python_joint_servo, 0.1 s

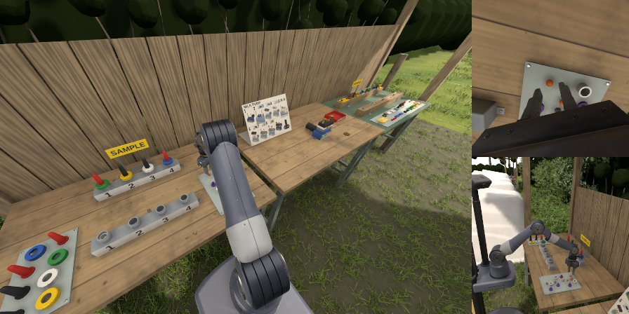R joints 11 59 59 0 62 -40, 628 -107 909, 0 0 -100, 49 -87 0, 36. Torso joints 546. Base. Camera 12 107 1579, 62 -41 -67, -55 -84 0
arm.servo_j([0.186, 1.021, 1.038, -0.001, 1.085, -0.696])
arm.gripper.move(0.036)
torso.move(0.546)
base.move(0.000, 0.000, 0.000)

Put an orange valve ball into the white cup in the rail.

arm.servo_j([0.185, 1.030, 1.038, -0.002, 1.078, -0.694])
arm.gripper.move(0.028)
